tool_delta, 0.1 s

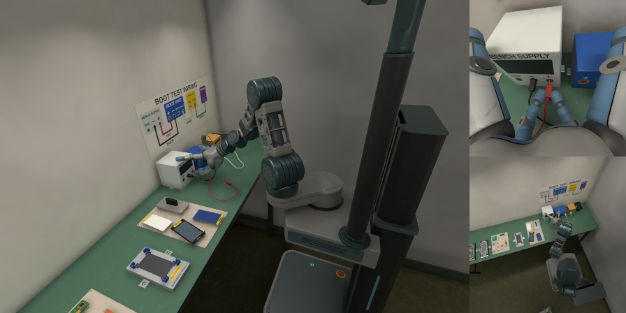R -229 573 933, -78 60 16, 60 66 46, 128, tips 0 -126 136, 126 0 136, 0 21 160, -16 0 160. Base. Camera 635, -4 49 87, 100 9 0

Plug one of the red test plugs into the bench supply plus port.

R501499501500500500485t500500500i500500500m500487494r513500494
